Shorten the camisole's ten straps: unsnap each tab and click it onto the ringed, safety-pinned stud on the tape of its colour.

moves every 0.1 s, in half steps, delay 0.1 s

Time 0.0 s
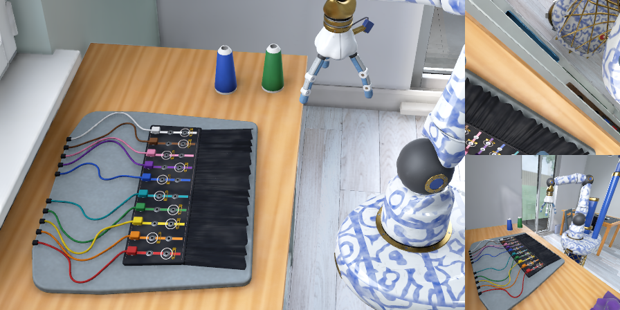C541 R550751594501600500511500401142t500418647i571541647m429541647e616678547

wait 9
R496500501
R480504504500498500500t500506500i495497500m505497500
R459510509501496502500t500512500i490494500m510494500
R433516515501494502500t500511500i490494500m510494500
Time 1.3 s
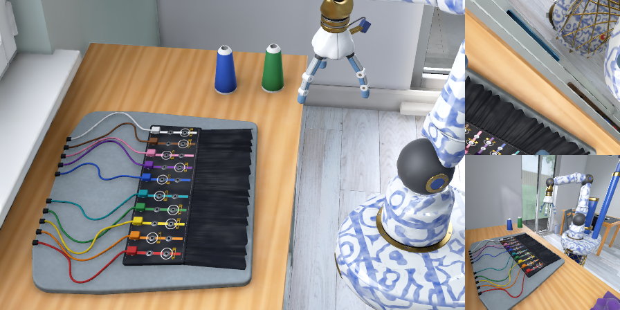C541 R548752594501600500512500401142t500420647i569540647m431540647e614677547

R416520518499492503500t500509499i491495499m509495499
R402524520499490503500t500506500i491495500m509495500
R394524523501488504500t500505500i490495500m510495500e296504423
R388524524504488507500t500506500i490494500m510494500e318528446
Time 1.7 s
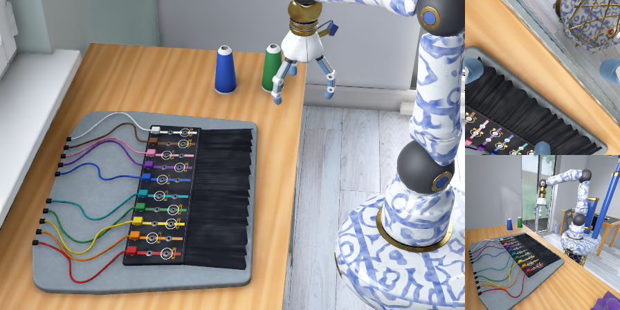C541 R529756598499600500518500402113t500434647i555532647m445532647e588673542

R394530529502490506500t500507500i490494500m510494500e360540489
R394530529502490506500t500508500i490494500m510494500e396540516
R393532525502490506500t500508500i490494499m510494499e414540527
R393532525502488506500t500508500i490494494m510494494e427542533
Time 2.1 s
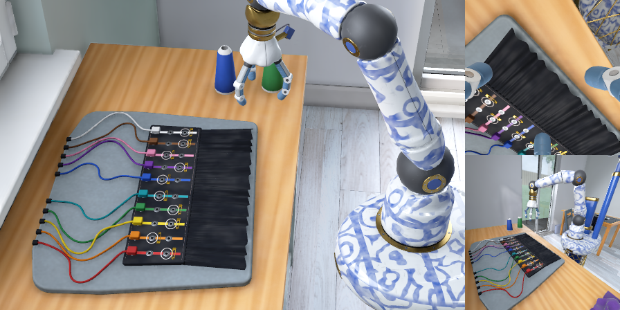C541 R507763603497600501526501403088t500443647i543525647m457525647e556681536

R395534525502488506500t500508500i490494490m510494490e435544539
R395536525502490506500t500508500i489494488m511494488
R396538524502490506500t500511495i490494491m510494491
R396542524500490506500t500512491i490494495m510495495
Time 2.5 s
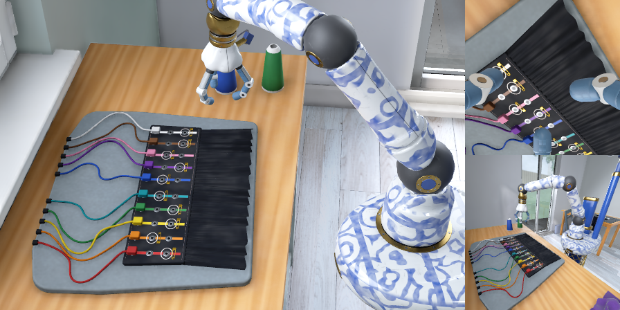C541 R485770608495600501533503406060t500453647i529517635m471517635e540691544

R398544523500490506500t500512488i496498498m504498498
R400548523502490506500t500512491i496498500m504498500
R405552524502490506500t500509494
R419550521500490506500t500507498
